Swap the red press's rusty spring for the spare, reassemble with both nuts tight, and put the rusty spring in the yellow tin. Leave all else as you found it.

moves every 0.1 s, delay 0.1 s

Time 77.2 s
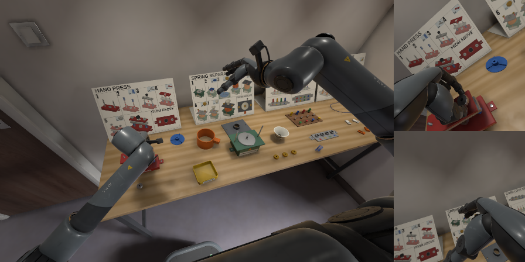C547 R524558368430564531531488594096t517487622i529606623m506607625r482607621e619563281 L444633348500600500535500406009t516472623i525436625m506456570r487460562e411611247 E486547

L500497499500492500500m500500497r500500497
L500500499t502491498i499510497m500500497e499499502
Lt502495499i500506498m500500497r500499498
Lm500499498
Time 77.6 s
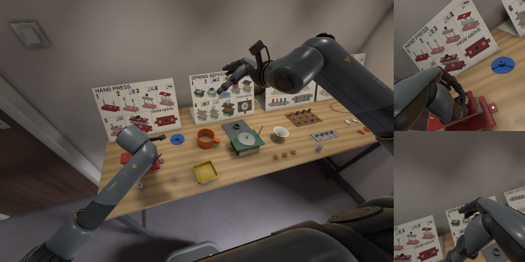C547 R524558368430564531531488594096t517487622i529606623m506607625r482607621e619563282 L444632348500600500543500410009t516472623i525436625m506456566r487460558e413612250 E486547

L500499499r500499499
L500493499r500499499
L500488498500501500500
L503485490500507500500r500499500
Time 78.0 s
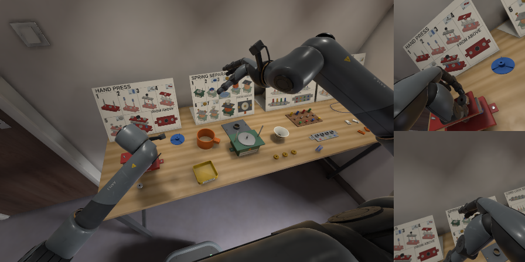C547 R524557368430564531531488594096t517487622i529606623m506607625r482607621e619563282 L444630348500600500543500410011t517473623i525436624m506455564r487458557e413612250 E486547

L507485481500514500500
L510491469500523500500
L512498460500530500500
L513504458500533500500t501492498i499508498
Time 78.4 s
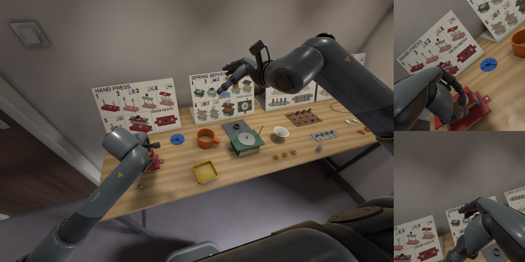C547 R524558368430564531531488594096t517487622i529606623m506607625r482607621e619563281 L447625340500600500524500403011t517473623i525436624m506455564r486457557e408611244 E486547

L513511463500533500500t501491498i499509498m500500499
L509529475500527500500t501489497i499511497
L505547487500519499500t502488497i499512496r500500499
L502555496500512499500t502486496i499513495
